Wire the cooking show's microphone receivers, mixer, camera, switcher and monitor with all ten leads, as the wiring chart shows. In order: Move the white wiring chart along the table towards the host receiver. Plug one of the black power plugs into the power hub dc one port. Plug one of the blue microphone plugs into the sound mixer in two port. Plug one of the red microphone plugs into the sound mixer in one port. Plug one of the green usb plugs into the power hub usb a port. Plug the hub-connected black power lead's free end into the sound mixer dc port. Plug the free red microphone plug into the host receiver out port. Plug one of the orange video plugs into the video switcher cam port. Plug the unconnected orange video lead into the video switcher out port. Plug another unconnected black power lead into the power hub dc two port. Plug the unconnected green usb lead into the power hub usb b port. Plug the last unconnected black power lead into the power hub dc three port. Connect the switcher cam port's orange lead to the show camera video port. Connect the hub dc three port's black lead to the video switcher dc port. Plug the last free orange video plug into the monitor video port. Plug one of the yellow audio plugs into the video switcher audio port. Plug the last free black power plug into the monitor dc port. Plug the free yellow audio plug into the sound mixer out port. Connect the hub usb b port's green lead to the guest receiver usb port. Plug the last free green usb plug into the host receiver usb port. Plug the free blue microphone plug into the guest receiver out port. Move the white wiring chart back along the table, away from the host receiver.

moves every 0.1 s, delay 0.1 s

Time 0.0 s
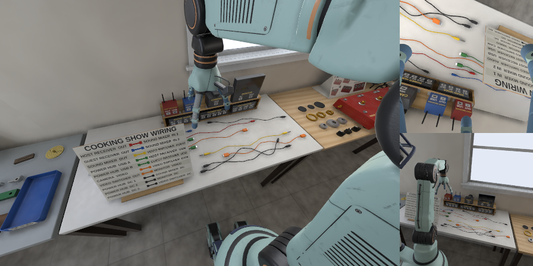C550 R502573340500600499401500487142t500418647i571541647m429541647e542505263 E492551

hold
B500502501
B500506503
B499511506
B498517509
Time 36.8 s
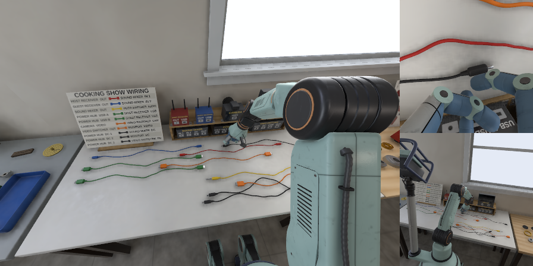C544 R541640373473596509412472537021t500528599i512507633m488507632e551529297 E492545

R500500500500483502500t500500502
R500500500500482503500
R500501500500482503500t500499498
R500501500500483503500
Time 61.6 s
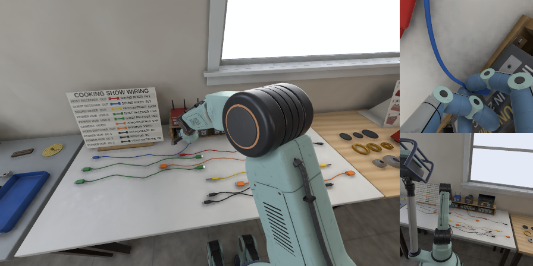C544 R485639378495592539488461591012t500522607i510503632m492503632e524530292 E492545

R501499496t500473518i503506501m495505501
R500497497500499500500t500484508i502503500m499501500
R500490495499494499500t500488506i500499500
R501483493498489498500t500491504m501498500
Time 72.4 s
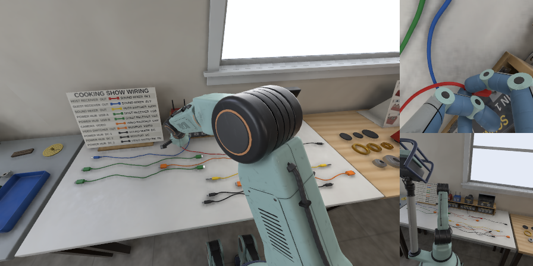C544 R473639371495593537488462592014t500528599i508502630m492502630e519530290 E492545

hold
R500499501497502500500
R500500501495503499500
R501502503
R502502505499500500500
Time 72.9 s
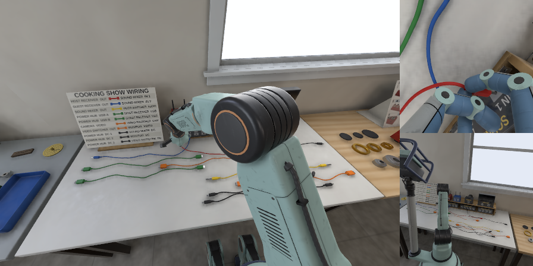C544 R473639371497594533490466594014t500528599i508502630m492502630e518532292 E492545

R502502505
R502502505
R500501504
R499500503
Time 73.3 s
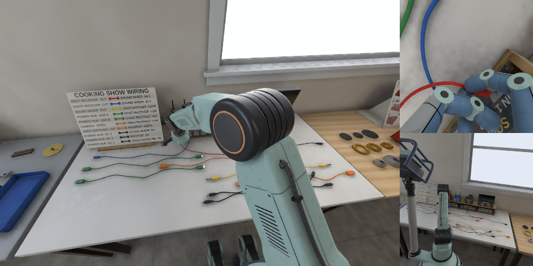C544 R474640374497594533490467594014t500528599i508502630m492502630e518533293 E492545

hold
hold
R499500504
R499500506501500500500
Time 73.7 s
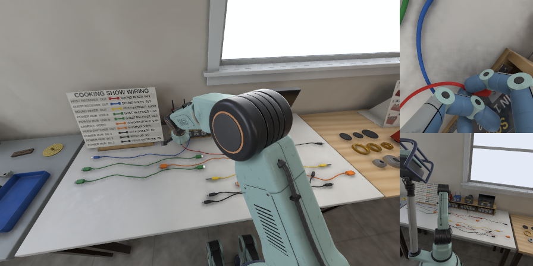C544 R474640375497594533490467594014t500528599i508501630m492502630e518534294 E492545

R499500507502499500500
R499500508502499501500
R499500508502500501500
R499500509502500500500
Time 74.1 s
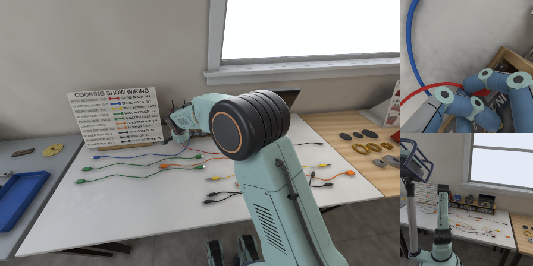C544 R474640377496593535490464593014t500528599i509499628m492499629e518534294 E492545

R498500509502499500500
R498500510t500500503
R499500511502499501500t500499500
R499500510t500499499
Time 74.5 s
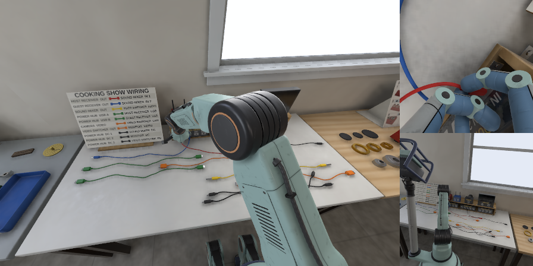C544 R473640379495593538488462592015t500528601i509496627m492496627e518535295 E492545

R499499509i492504497m508504497
R499500508501500500500
R499500503i492505498
R500500498
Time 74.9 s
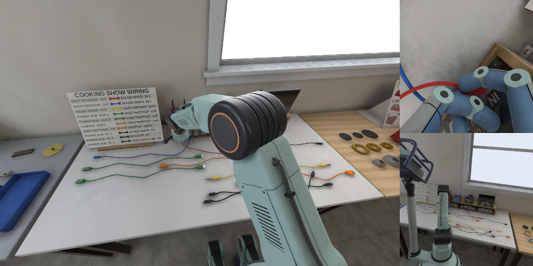C544 R473640380495592539488461591015t500527599i509494626m492494626e518535295 E492545

R501500494
R501500492
R501500494t500501503
Rt500501502m508499494
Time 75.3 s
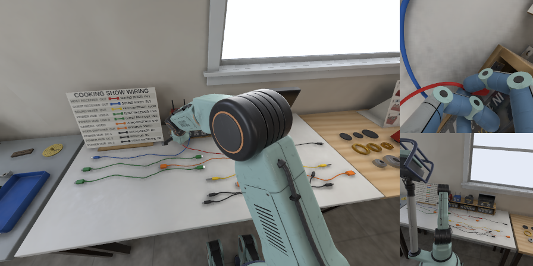C544 R473640377495592539488461591013t500527599i509501630m492501630e518533293 E492545

Rt500500499i492497494
hold
Rt500490512i501504503m498505503
R500500497t500463532i505507504m495507504
R501500495i505508504m494508504
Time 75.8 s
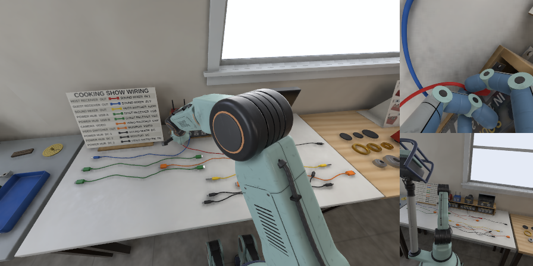C544 R474640376495592539488461591009t500517613i510504632m490504632e518533293 E492545

R501499496i504506502m495506502
R500498496500501500500t500481509i501501500m499502500
R500492495498506501500t500485506i499499499m501499499
R500485493496512502500t500486505i499498499
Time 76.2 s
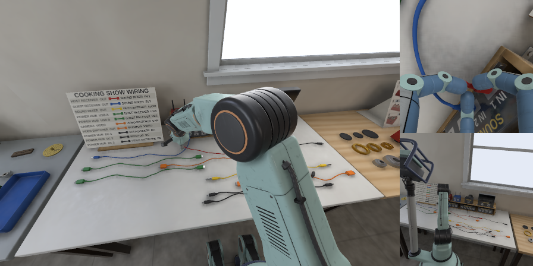C544 R474638374496592538492462592015t500486632i513509633m486509633e519531291 E492545

R501484491496516502500t500492503m501498499
R501487490496517501500t500502500
R500491489496517501500t500506499
R501493489496518501500t500506498
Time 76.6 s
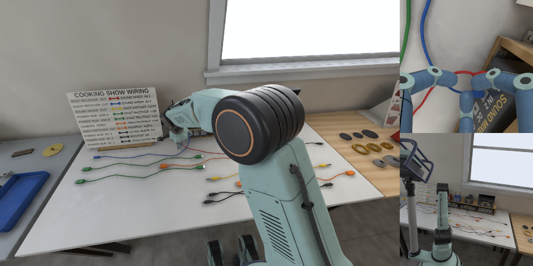C544 R474632370502594533516467593015t500482634i513507633m487507633e519529289 E492545

R503495489496518501500t500504498
R504495490496518501500
R506496491497518500500
R507497491497518500500
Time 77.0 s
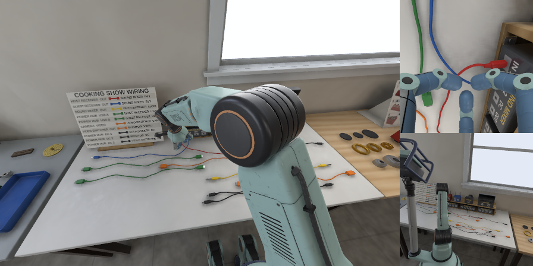C544 R476630365510596526542472587013t500486632i513507633m487507633e518529288 E492545

R508497491498518500500
R510497492498518499500
R510499492498518499500
R510500493498518499500
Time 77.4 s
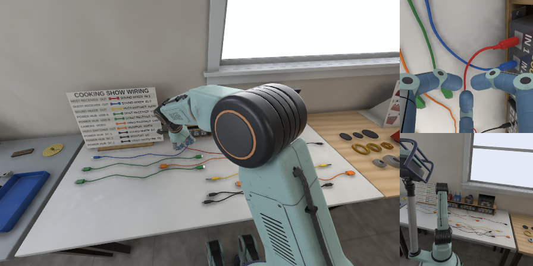C544 R480629361516597520564474573013t500486632i513507633m487507633e518528288 E492545

R510501493499518498500
R510502493500518498500
R509503493500518498500
R510504494500518498500
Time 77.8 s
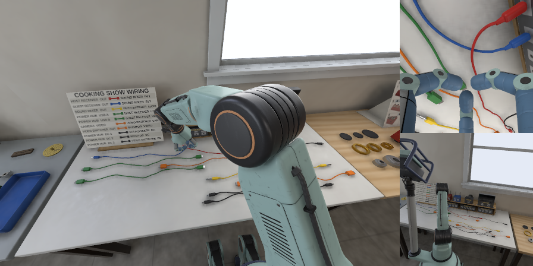C544 R485629358524596513581473552013t500486632i513507633m487507633e518529288 E492545

R509505494500518497500
R509506494500518497500
R509508494501518497500
R509509494501518496500
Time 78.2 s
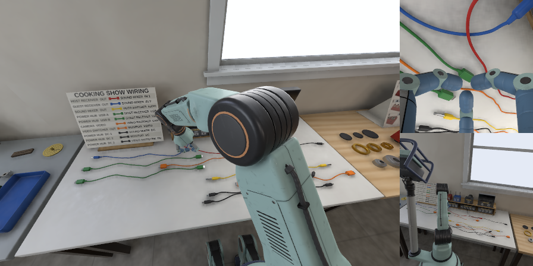C544 R489632355530595507591469528013t500486632i513507633m487507633e517531290 E492545

R508511495501517496500
R506514497502517496500
R504516498502516496500
R503516499502514496500
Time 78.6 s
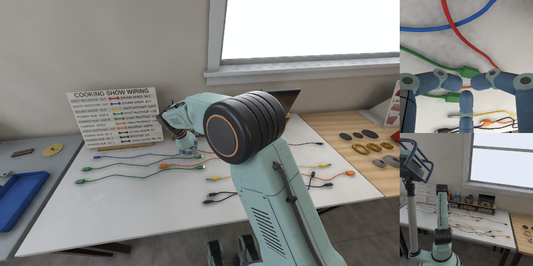C544 R492638353537593500593463503013t500486632i513507633m487507633e515535293 E492545

R502510499501508498500
hold
hold
hold
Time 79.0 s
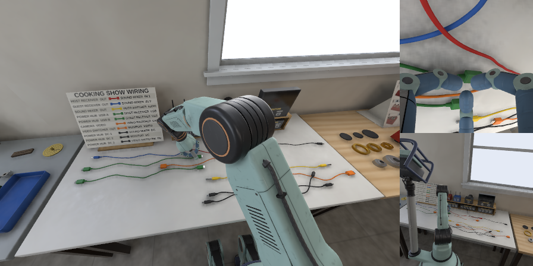C544 R493640353539592498592461496013t500486632i513507633m487507633e514537295 E492545

Rt500506504
Rt500509503
Rt500515495
Rt500517490
Rt500517489
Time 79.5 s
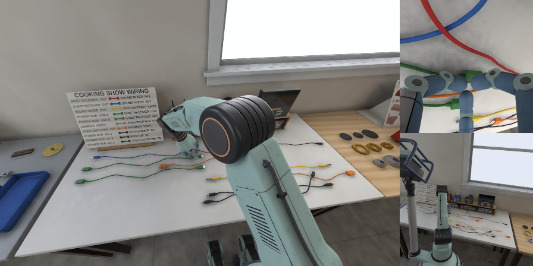C544 R493640353539592498592461497005t500498632i513507633m487507633e514537295 E492545

Rt500515488
Rt500514487
Rt500513486
Rt500512485
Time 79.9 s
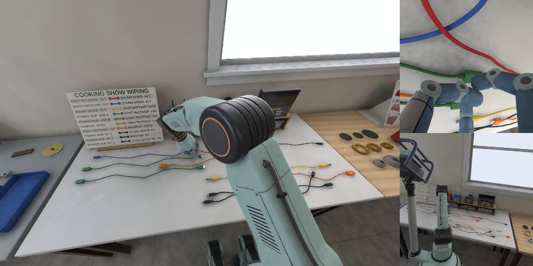C544 R493640353539592498592461497015t500517617i513507633m487507633e514537295 E492545

Rt500510486
hold
Rt500502495
hold
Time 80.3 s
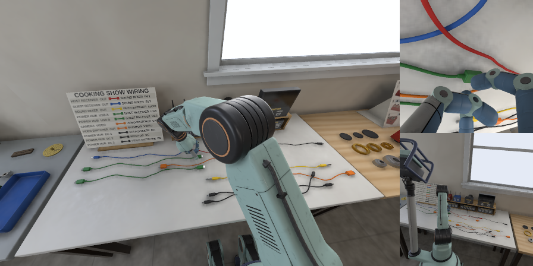C544 R493640353539592498592461497022t500528602i513507633m487507633e514537295 E492545

R498502500
R496503500500501500500
R495504500t500500501
R496504499501501500500
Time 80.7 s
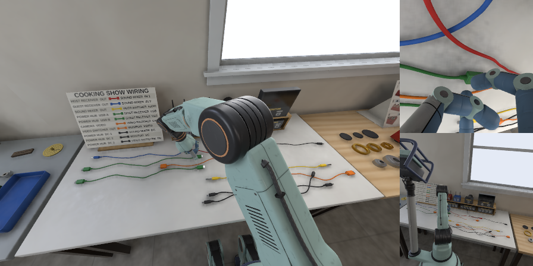C544 R492641353539592498592461496022t500528601i513507633m487507633e513538295 E492545

R496504499t500500498
R496504499500501500500
R496504500
R498505500
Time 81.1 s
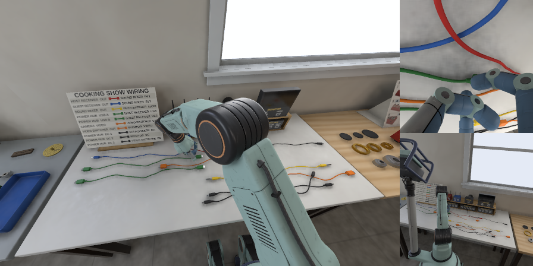C544 R490643352539592498592461494022t500528599i513507633m487507633e512539296 E492545

R499505500
R500505500t500500501
R500506500
R500506500t500500502
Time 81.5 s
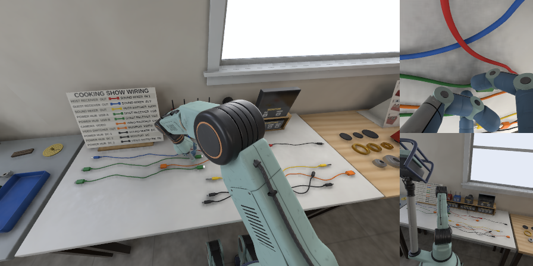C544 R489645352539592498592461494022t500528600i513507633m487507633e511540296 E492545

R500506500t500500502
R500500500
Rt500500498
hold
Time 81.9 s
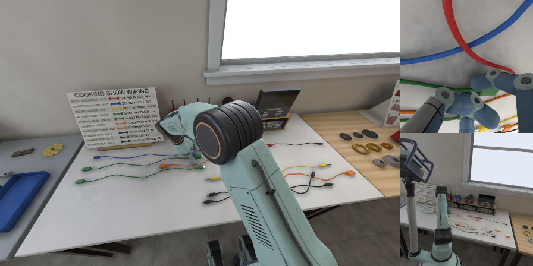C544 R489646352539592498592461494022t500528602i513507633m487507632e511541297 E492545

hold
hold
hold
R505499501t500500501
R509499501
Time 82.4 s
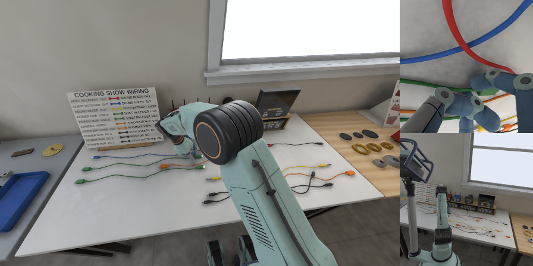C544 R490646352539592498592461494022t500528599i513507633m487507632e511540297 E492545

Rt500500502
R502500500t500500502
hold
Rt500500498
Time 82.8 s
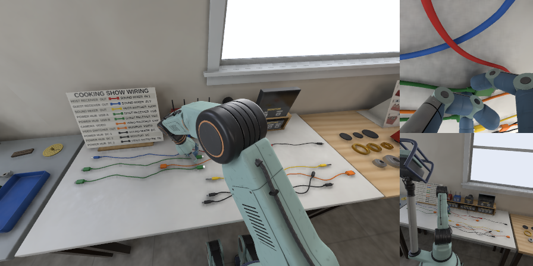C544 R492646353539592498592461494022t500528602i513507633m487507632e512540296 E492545

Ri494497501m506497501
Ri492495497m508495497
Ri491495495m509495495
R500500500i490494491m510494491
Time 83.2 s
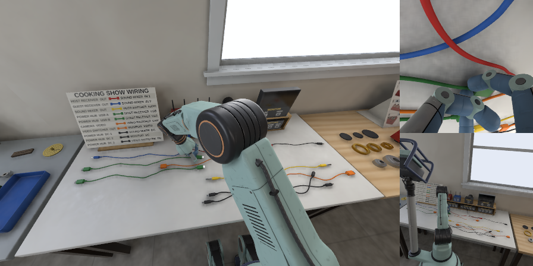C544 R492646353539592498592461494015t500528599i509504632m491504632e512540296 E492545

Rt500500501i489496492m511496492
Rm510497493
Rt500500502i490499494m510499494
Rt500500502
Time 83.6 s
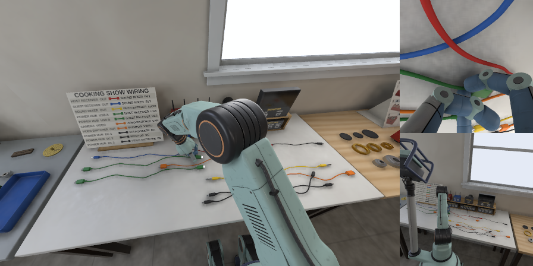C544 R492646353539592498592461494014t500528600i508501631m491501630e512540296 E492545

hold
Rt500500498
hold
hold
R500489500499494501500
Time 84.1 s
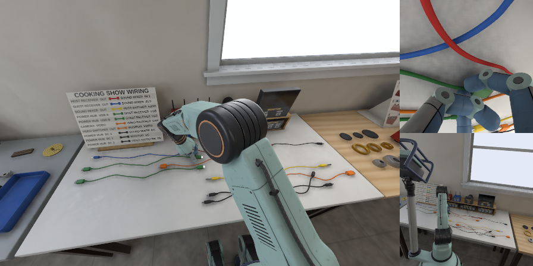C544 R492646353539592498592461494014t500528599i508501631m491501630e512540296 E492545

R501478500498487503500
R503474500498484504500
R505475501498483504500
R506477503498482504500
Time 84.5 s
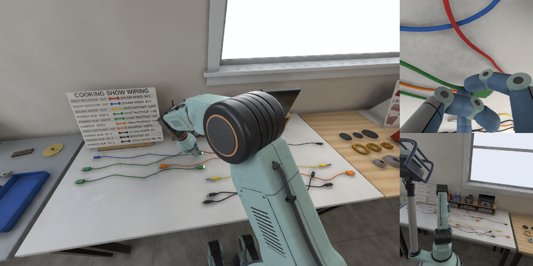C544 R493636353534594504593466516014t500528599i508501631m491501630e517532291 E492545

R508481504498482503500
R511486505498482503500
R513490507499482503500
R515493508499481503500
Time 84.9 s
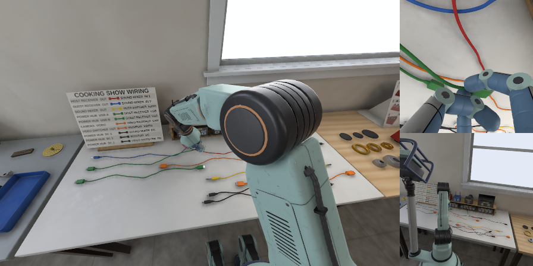C544 R497629355527596510586472542014t500528599i508501631m491501630e523526287 E492545

R516495509500481502500
R517497510500482502500
R518498510500482502500
R519499510501482501500
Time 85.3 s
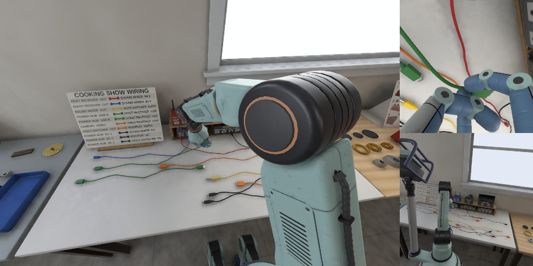C544 R504628360520597516572475565014t500528599i508501631m491501630e529522285 E492545

R519500510501481501500
R518500510502481501500
R519500510502482501500
R519500510502482500500
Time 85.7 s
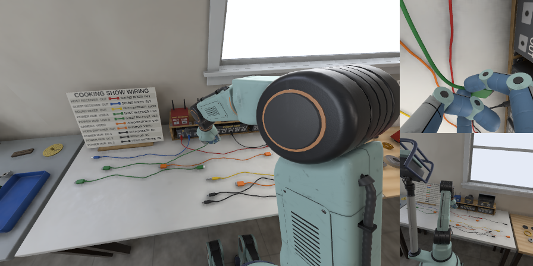C544 R513628364512597523551474582014t500528599i508501631m491501630e534520283 E492545

R518502510502482500500
R517505509503482500500
R516506509503482499500
R514510508503481499500
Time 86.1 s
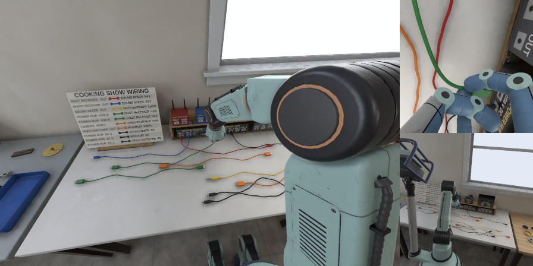C544 R520629369505596529527471592014t500528599i508501631m492501630e538519283 E492545

R512513509504481499500
R511515512505482498500
R509515516505483498500
R508514517504485499500
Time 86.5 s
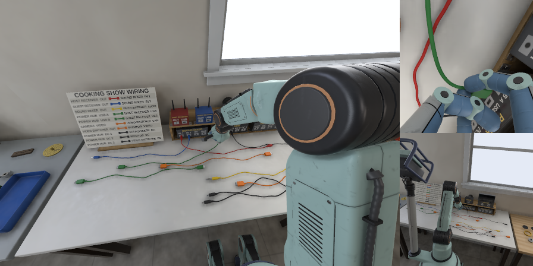C544 R525636374499594535500465594014t500528599i508501631m492501630e540521287 E492545

R507510516503487499500
R504505510502493499500
R501502504501498499500
hold
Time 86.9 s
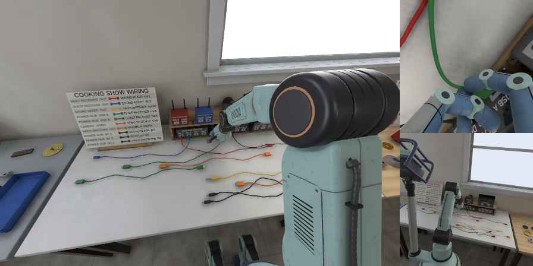C544 R526639379496593538488462592014t500528599i508501631m492501630e541524290 E492545

hold
R499499500500498500500
R499500502500496500500
R501501504
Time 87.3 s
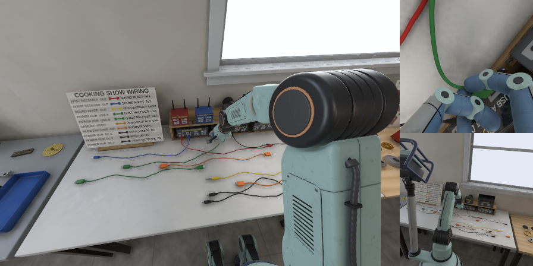C544 R526638379495593538486462591014t500528599i508501631m492501630e541524290 E492545

R502502505500499500500
R502503505
R501503504
R500501503
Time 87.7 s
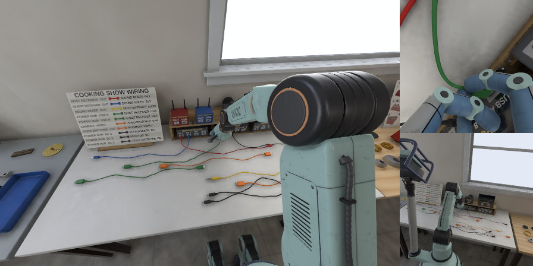C544 R527640381494593537485462591014t500528599i508501631m492501630e541525292 E492545

R499499503
hold
hold
hold
R499500504
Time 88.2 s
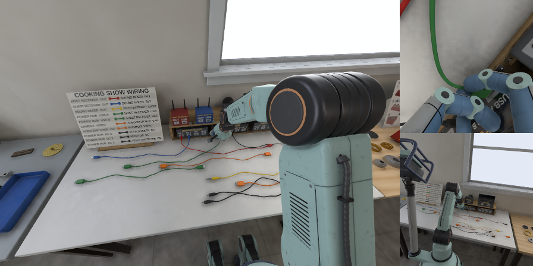C544 R527639382494593537485462591014t500528599i508500630m492500630e541525292 E492545

R499500507501501500500
R499500509
R498499510501501500500
R498500510501501500500
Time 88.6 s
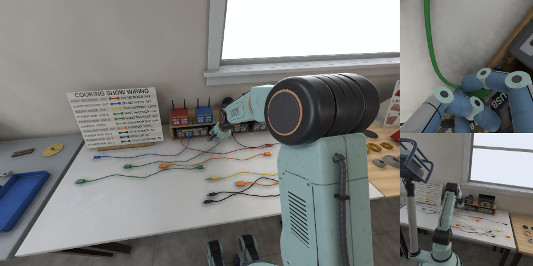C544 R526640384495592538486462591014t500528599i508497629m492496629e541526294 E492545

R498500511501501500500t500500502i492503497
R498500513501502501500t500499500m508505498
R498500511t500499499i492505498
R499500510i492506498m508505498
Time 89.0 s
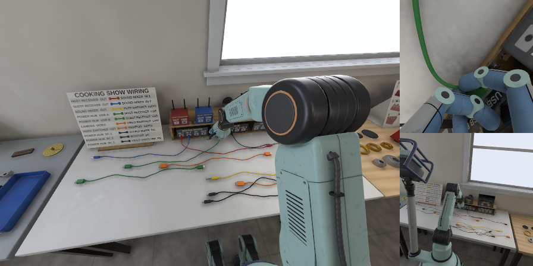C544 R526639386495592539488461591016t500527600i509493627m492493627e540527295 E492545

R499500508
R499500503t500501500i495504499m508507499
R500500498
R501500494
